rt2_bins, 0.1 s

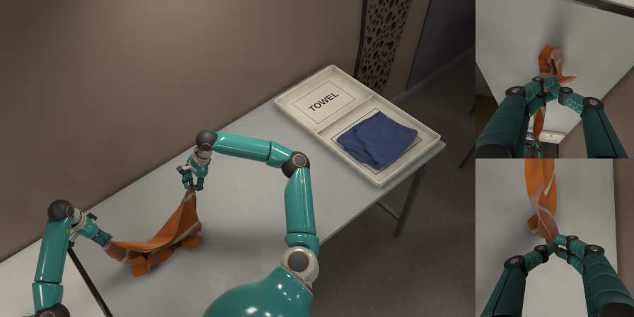R 567 -139 1052, 14 34 -93, 99 0 15, 0, tips 0 -6 144, 12 7 146, -12 8 146. L 572 196 1043, 0 -30 -95, 98 17 -6, 0, tips 0 1 141, 12 -5 145, -12 -1 143. Base. Camera -372 207 2367, 55 -32 -77, -58 -81 -7

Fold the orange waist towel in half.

0 128 126 132 130 127 128 255 128 128 128 128 128 128 128 128 128 128 128 133 127 126 126 255 128 128 128 128 128 128 128 128 128 128 128 128
